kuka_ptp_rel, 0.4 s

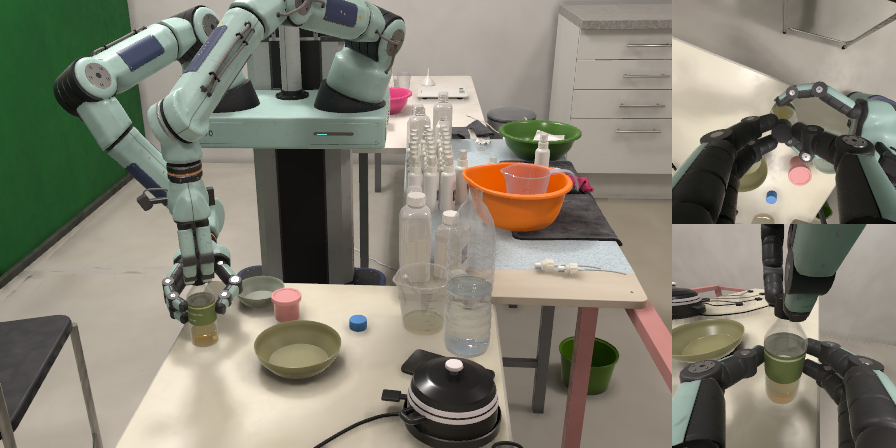R joints 20 85 15 108 8 -92 77, 694 -64 72, 94 24 -26, 25 -97 0, 43, tips 0 -33 176, 15 32 178, -15 34 178. L joints -30 77 -18 56 -19 66 32, 699 -66 152, 0 0 -100, -91 -42 -1, 15, tips 0 20 176, 15 -16 177, -15 -19 177. Torso joints 451. Camera 1835 325 737, -91 -11 -39, -11 99 -3

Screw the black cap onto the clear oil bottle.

R: GRIP(28.5)
L: PTP_REL {A1 3.48, A2 -1.14, A3 7.62, A4 0.83, A5 -9.21, A6 -0.02, A7 -35.68}
L: GRIP(0.8)
L: SET_thumb({thumb_x 0.0, thumb_y 1.7, thumb_z 1.0})
